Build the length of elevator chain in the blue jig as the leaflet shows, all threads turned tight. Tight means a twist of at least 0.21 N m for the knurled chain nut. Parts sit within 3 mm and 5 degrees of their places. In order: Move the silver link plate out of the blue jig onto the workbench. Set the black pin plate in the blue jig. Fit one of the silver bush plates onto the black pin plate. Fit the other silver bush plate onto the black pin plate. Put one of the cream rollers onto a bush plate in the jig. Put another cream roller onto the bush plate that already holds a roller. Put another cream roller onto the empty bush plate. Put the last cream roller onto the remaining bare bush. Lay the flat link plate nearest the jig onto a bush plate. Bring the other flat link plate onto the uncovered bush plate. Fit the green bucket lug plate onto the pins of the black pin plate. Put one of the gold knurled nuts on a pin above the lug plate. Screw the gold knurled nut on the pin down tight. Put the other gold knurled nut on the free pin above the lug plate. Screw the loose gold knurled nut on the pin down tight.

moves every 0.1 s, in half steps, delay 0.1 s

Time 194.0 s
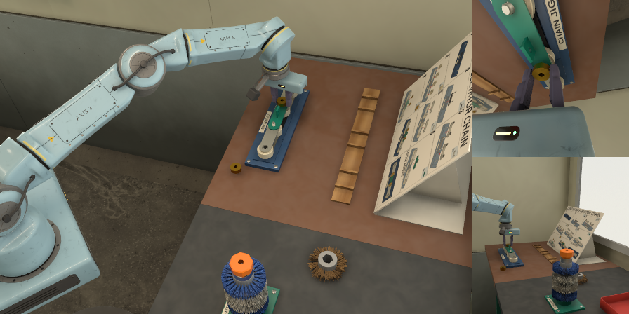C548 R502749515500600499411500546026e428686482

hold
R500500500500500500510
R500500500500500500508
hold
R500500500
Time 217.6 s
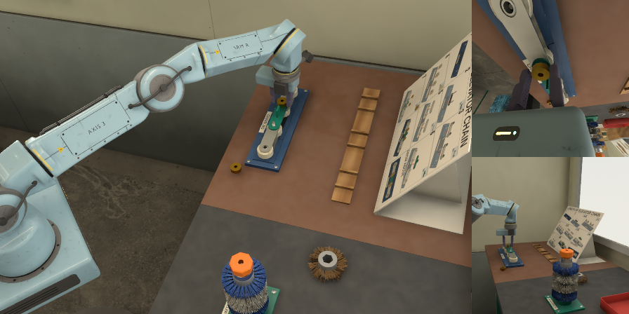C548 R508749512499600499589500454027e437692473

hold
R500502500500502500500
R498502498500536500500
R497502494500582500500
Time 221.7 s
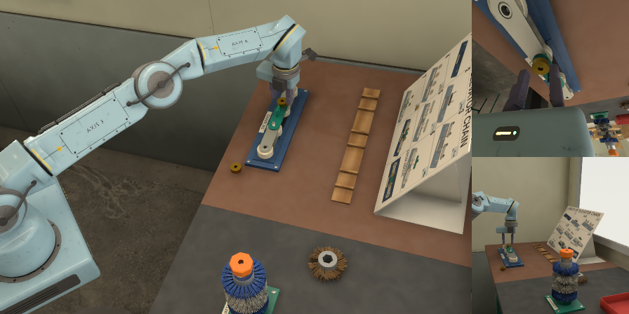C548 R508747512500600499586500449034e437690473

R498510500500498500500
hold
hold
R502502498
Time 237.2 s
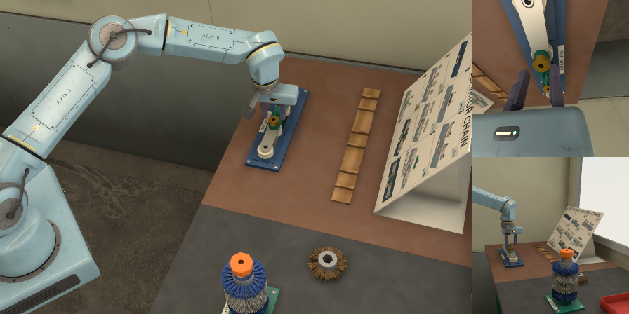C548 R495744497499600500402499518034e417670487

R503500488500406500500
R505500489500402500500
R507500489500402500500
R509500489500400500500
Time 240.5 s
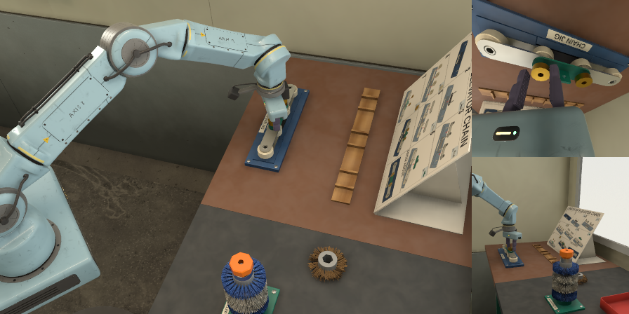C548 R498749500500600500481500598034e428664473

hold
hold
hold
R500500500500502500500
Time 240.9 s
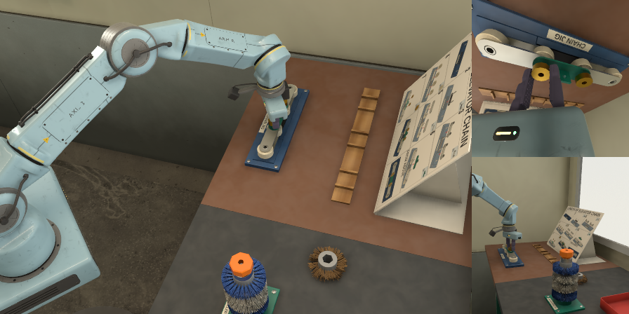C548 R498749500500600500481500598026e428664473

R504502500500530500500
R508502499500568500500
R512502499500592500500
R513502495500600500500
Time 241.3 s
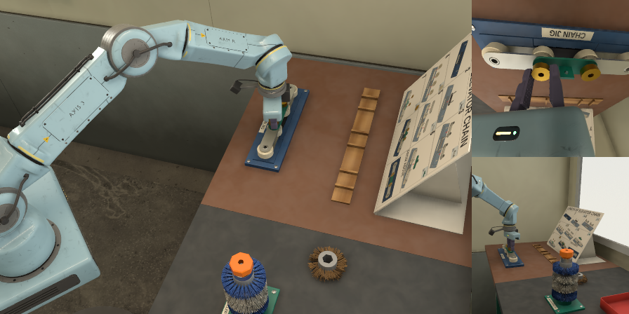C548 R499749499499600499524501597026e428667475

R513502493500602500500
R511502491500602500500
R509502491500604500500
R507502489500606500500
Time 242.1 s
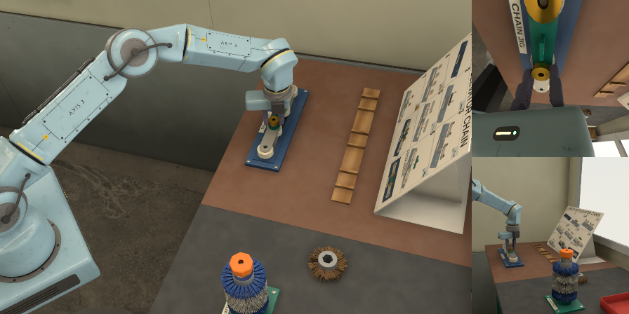C548 R502749495499600499597501476026e427670478

R495502489500608500500
R493502491500608500500
R491502493500606500500
R489502495500608500500
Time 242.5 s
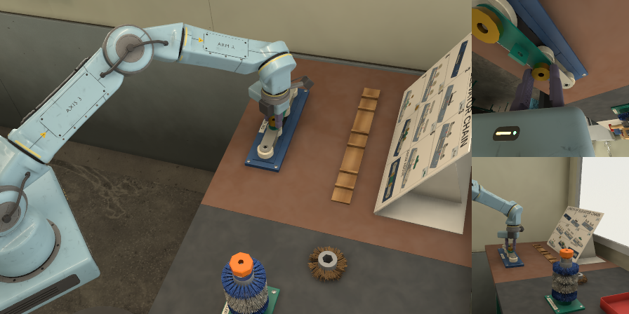C548 R500749493499600500559500419026e425670479

R488502497500606500500
R488502499500604500500
R490502501500602500500
R489502505500602500500
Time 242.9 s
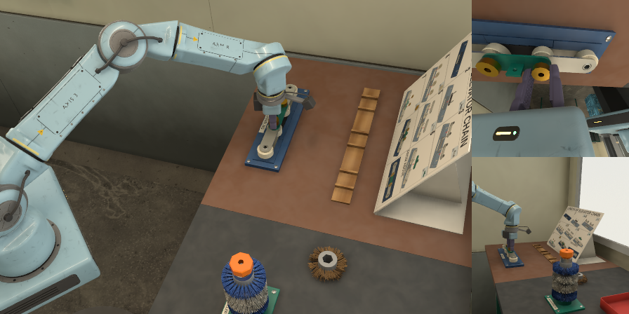C548 R497749493499600500475499403026e422670483

R491502505500602500500
R491502507500602498500
R493502509500600500500
R495502510500598500500
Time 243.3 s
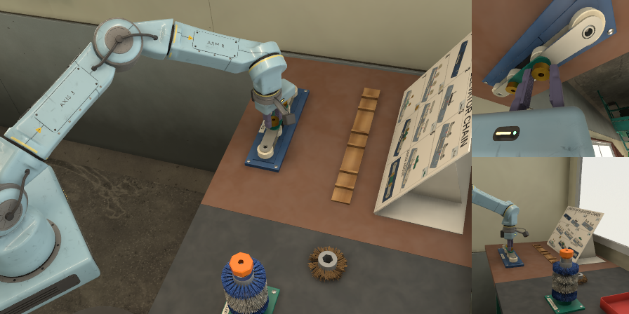C548 R495749495499600500415499447026e419670485

R497502510500594500500
R499502510500594500500
R503502510500596500500
R503502510500594500500
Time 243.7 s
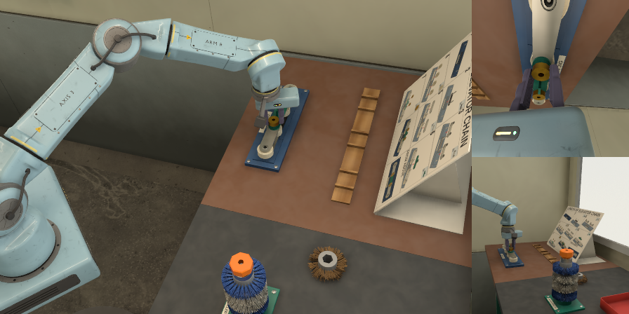C548 R495749497499600500400499507026e418672487

R505502511500594500500e499522510
R507502509500592500500
R507502507500578500500
R506502503500540500500
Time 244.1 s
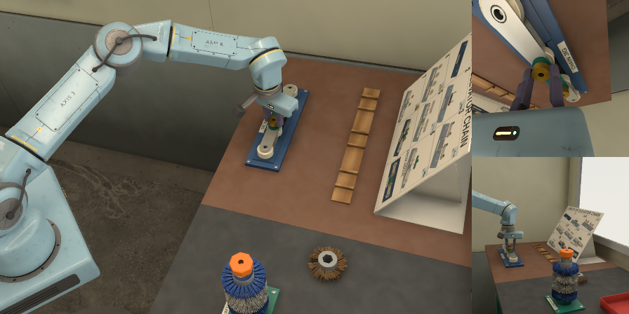C548 R496749499500600500431500573026e418676488

hold
hold
R500502500500498500510
R500502500500498500508
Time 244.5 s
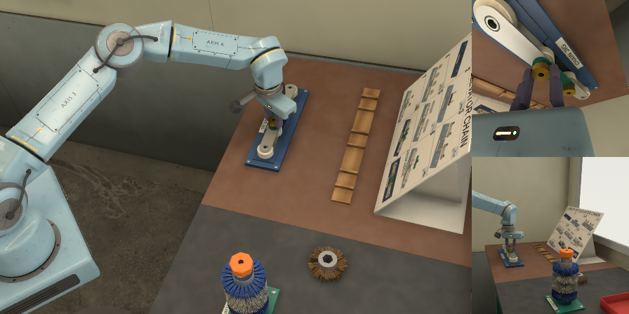C548 R496749499499600500435500576026e419676488

hold
hold
R500498500500496500500
R496480498500476500500
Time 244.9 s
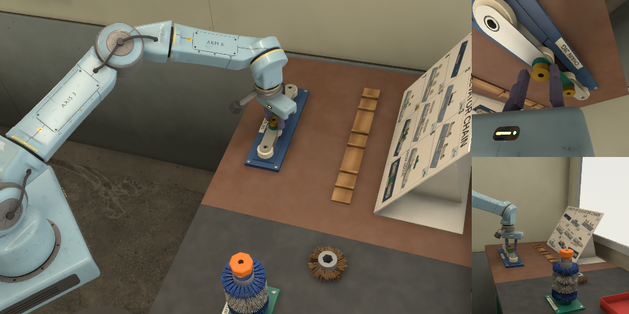C548 R496750499499600500434500575034e419676488

R492462497500450500500
R493466493500428500500
R493488491500414500500
R495500487500408500500
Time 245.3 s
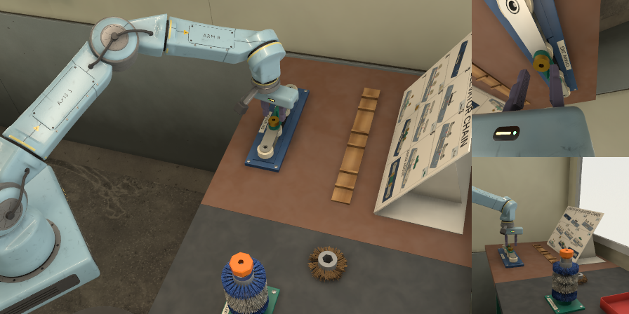C548 R495744498499600500410499543034e417671487

R497500488500408500500
R501500488500408498500
R503500488500406498500
R503500488500404500500
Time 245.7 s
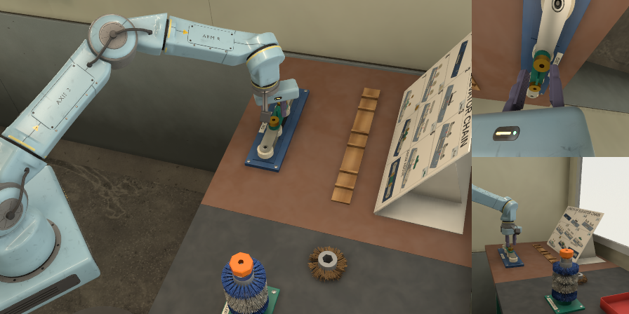C548 R495744495500600500403500475034e417669487

R507500489500402500500
R509500489500404500500
R511500491500402500500
R513500495500400500500
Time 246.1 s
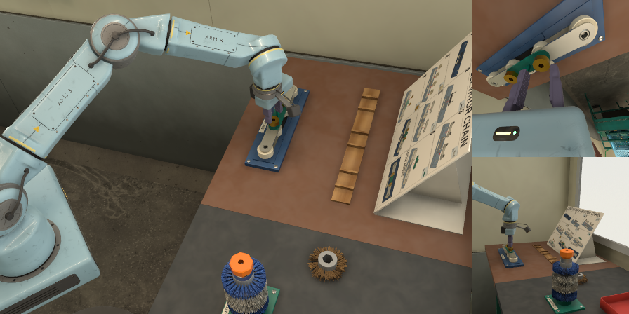C548 R496744493499600500445500416034e419667484

R512500497500398500500
R514500500500396500500
R516500502500394500500
R513500505500394500500
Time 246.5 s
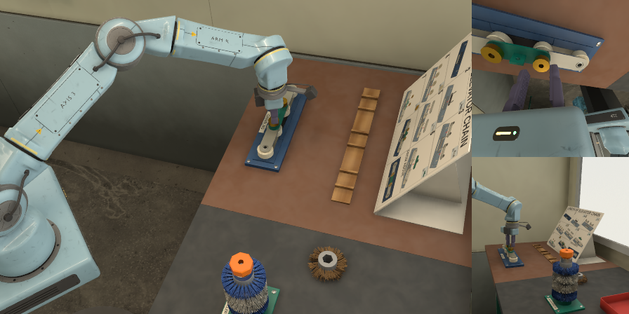C548 R499744493499600500519500402034e422667481

R511500507500394500500
R511500509500392500500
R509500511500394500500
R505500513500396500500
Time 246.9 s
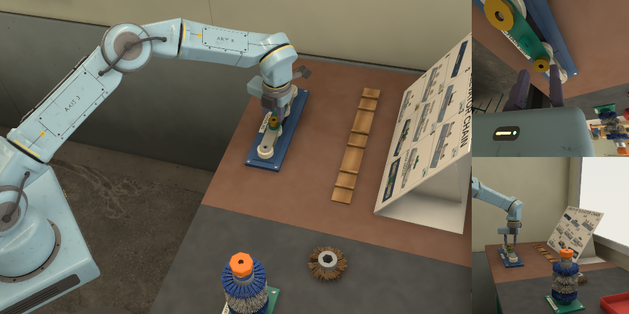C548 R502744494499600500584500446034e425668479

R502500514500394500500
R501500512500394500500e513498489
R498500514500394500500e507496491
R495500513500396500500e505494492
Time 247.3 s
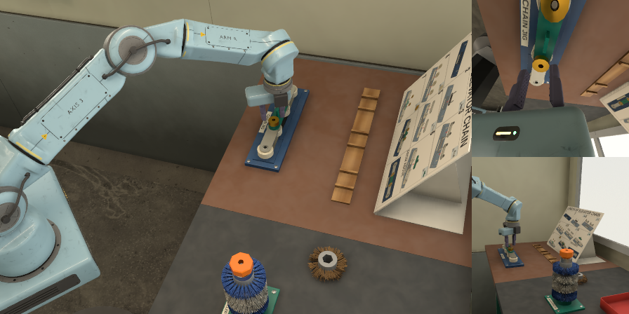C548 R502744497499600500598501522034e427668477

R493500511498396500500
R491500509498400500500
R489500509500402500500
R487500507500398500500
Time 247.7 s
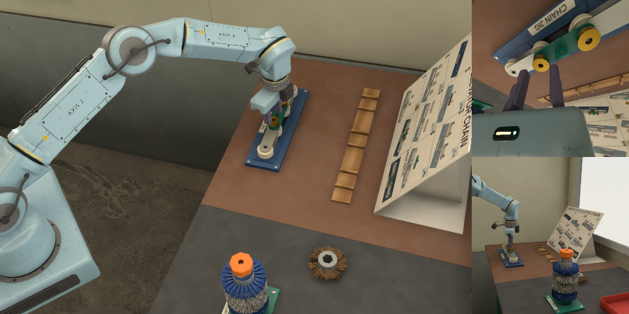C548 R501744500499600499554501584034e428666475

R488500503500398500500
R488504501500408500500
R492516499500442500500
R496526500500476500500
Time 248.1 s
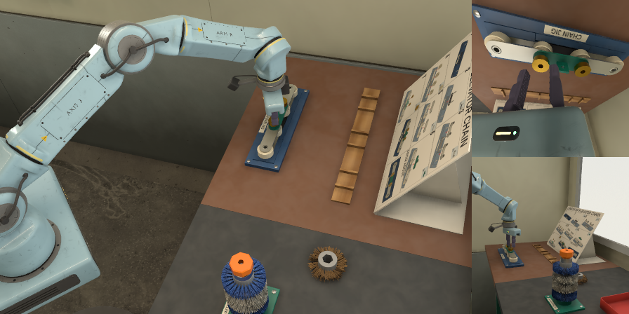C548 R498745500499600499488500599034e427663474

R500526498
R500518496
hold
R500504500500500500500
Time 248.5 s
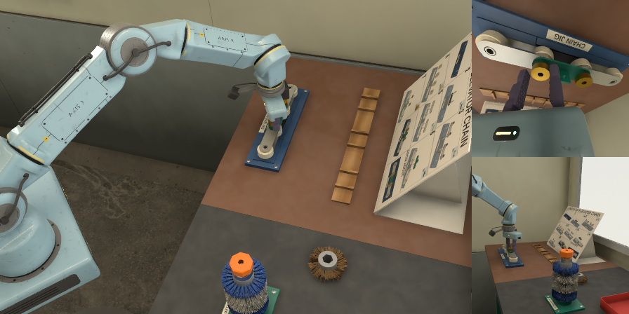C548 R498749500499600499482501598034e428665474

hold
R500500500
R500498500500500500466
hold
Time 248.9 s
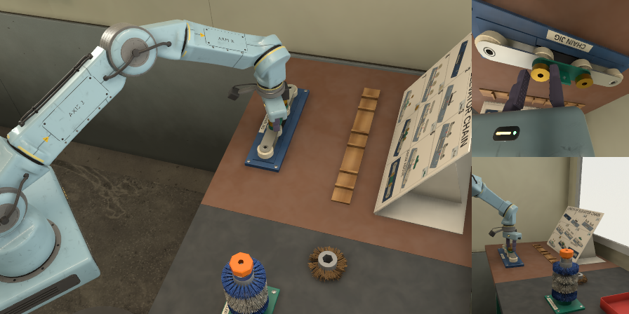C548 R498749500499600499482501598034e428665474

R500500500
hold
hold
hold
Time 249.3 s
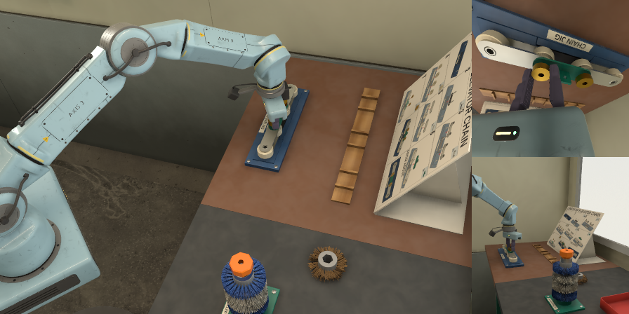C548 R498749500499600499482501598026e428665474

R502502500500512500500
R506502501500552500500
R510502499500586500500
R512502497500600500500
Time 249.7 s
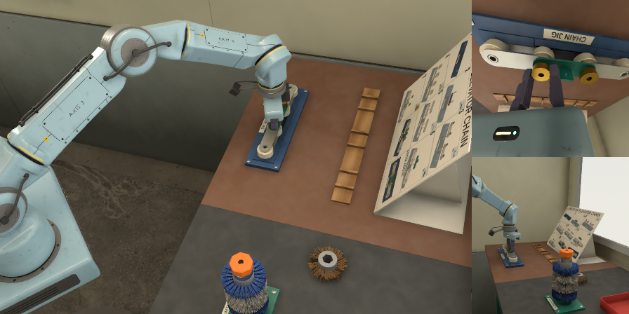C548 R499749500499600499517501599026e428667475

R513502495500602500500
R511502493500604500500
R509502491500604500500
R507502489500602500500
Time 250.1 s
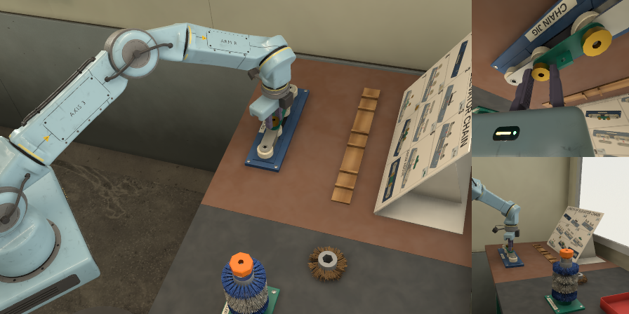C548 R501749498499600499575501566026e428669476

R505502489500604500500
R504502486500608500500
R499502488500606500500
R497502488500606500500
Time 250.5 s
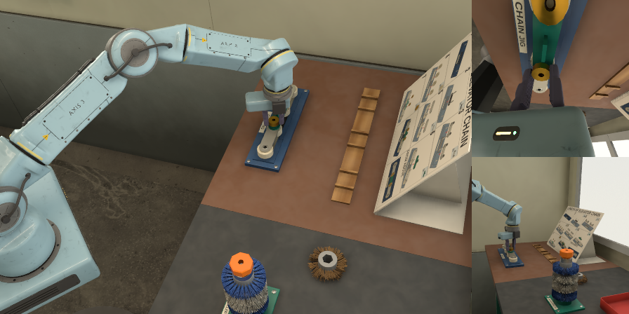C548 R502749496499600500600501493026e428671478

R495502487500604500500
R493502489500608500500
R491502491500606500500
R491502493500606500500
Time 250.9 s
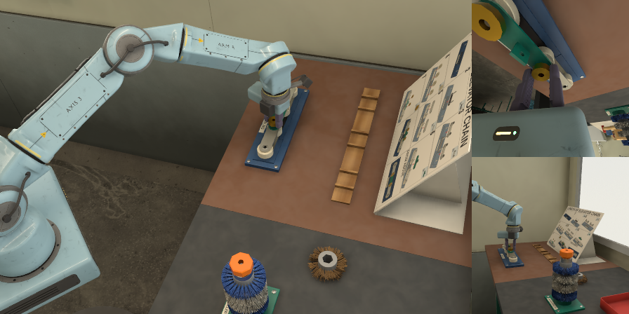C548 R500750494499600500557500418026e425670480

R489502495500608500500
R488502497500606500500
R488502501500602500500
R490502503500602500500
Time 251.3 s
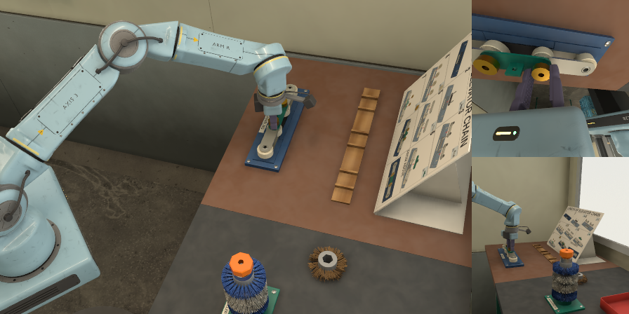C548 R498750493499600500491500400026e422670482

R489502505500602500500
R491502507500600500500
R493502507500598500500
R493502509500598500500
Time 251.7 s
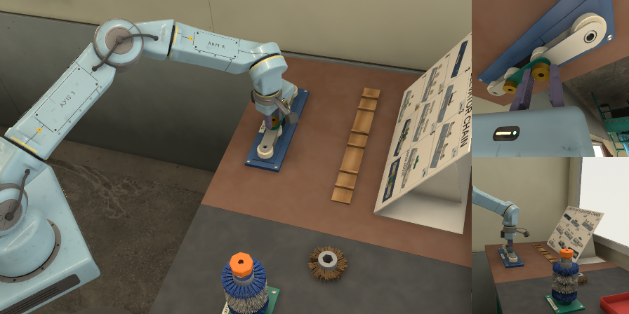C548 R496750495499600500419499441026e419671486

R497502510500594500500
R497502510500592500500
R501502510500596500500
R501502510500594500500
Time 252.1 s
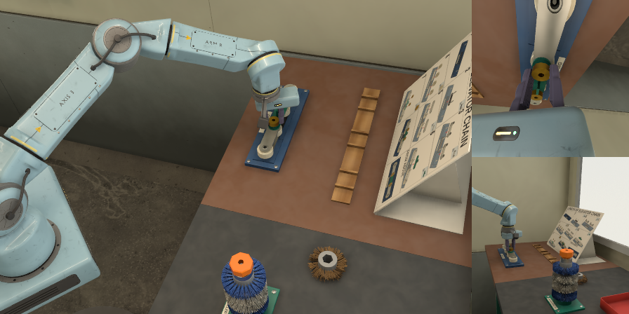C548 R495750497500600500400500509026e418672487

R505502511500594500500e499520508
R507502509500592500500e501522506
R507502509500588500500
R506502505500554500500
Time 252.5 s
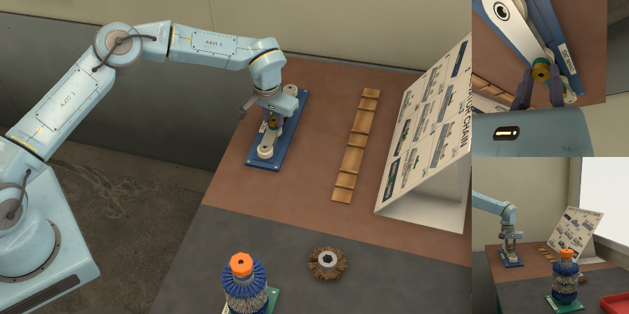C548 R496750499500600500428500570026e418676488

R502502502500520500500
hold
hold
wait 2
R500502500500498500510
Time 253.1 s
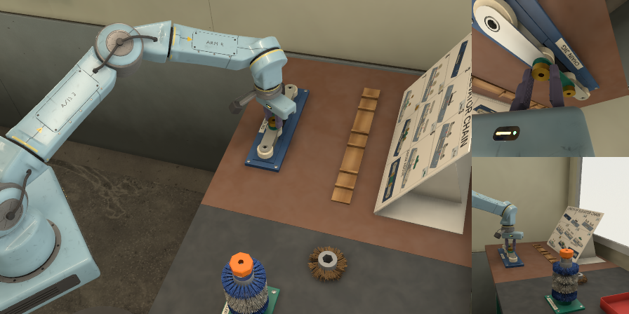C548 R496750499500600499435500576026e418676488

R500502500500498500508
hold
R502500500500500500500
R498488500500486500500
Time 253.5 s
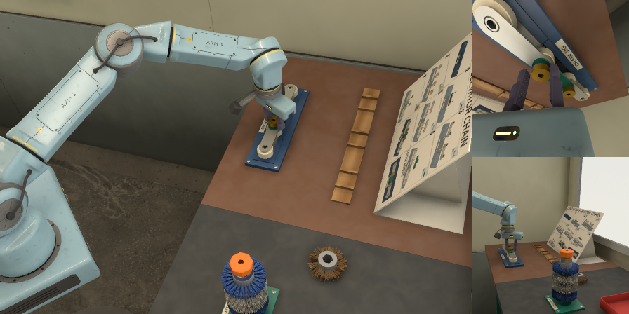C548 R496750499500600499435500576034e418676488

R494466497500460500500
R492460495500436500500
R493480491500418500500
R495496489500408500500
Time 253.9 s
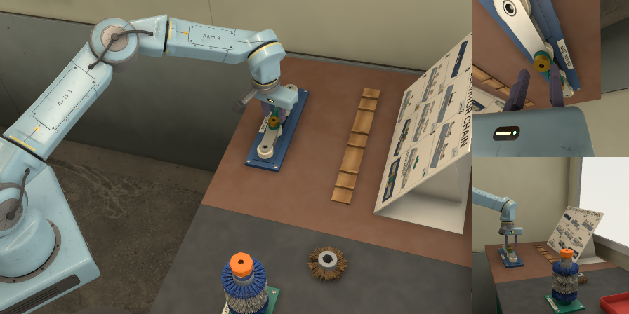C548 R495744498500600500413500549034e417672488

R497500488500408500500
R499500488500406500500
R501500488500406500500
R503500488500404500500
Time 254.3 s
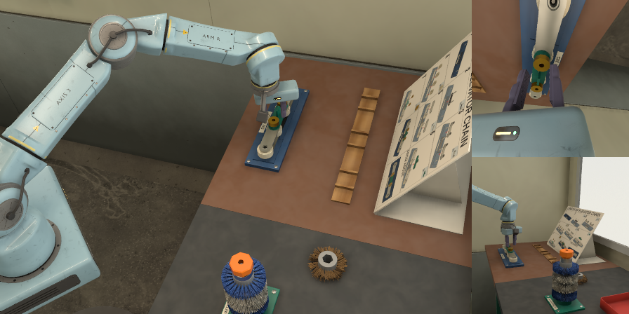C548 R495744495499600500404499471034e417669486

R505500489500406500500
R509500489500402500500
R511500491500402500500
R511500493500400500500
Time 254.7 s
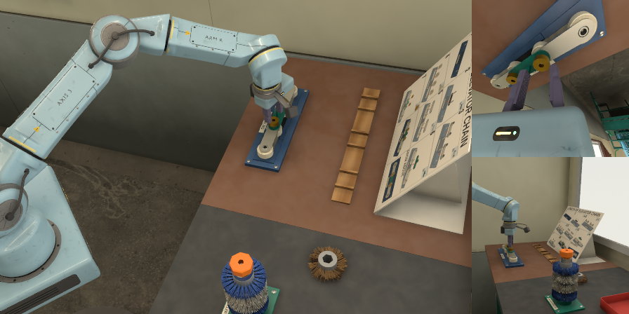C548 R496744493499600500440499420034e419668485

R513500495500402500500
R514500498502396500500
R514500500500396500500
R513500505500394500500
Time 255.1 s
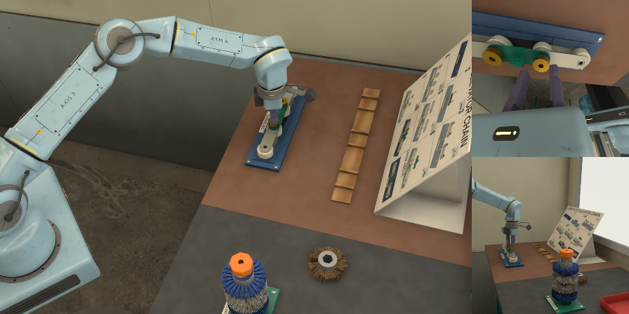C548 R499744492499600500521500402034e422667481

R513500507500394500500
R511500507500394500500
R509500509500392500500
R507500513500392500500
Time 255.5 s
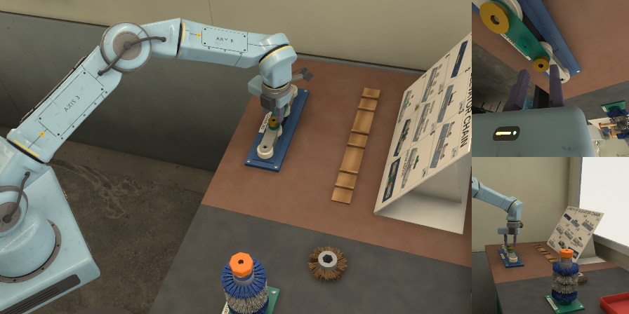C548 R502744494499600499579500439034e425668479

R504500515500394500500
R500500514500394500500
R498500514500392500500
R496500514500396500500
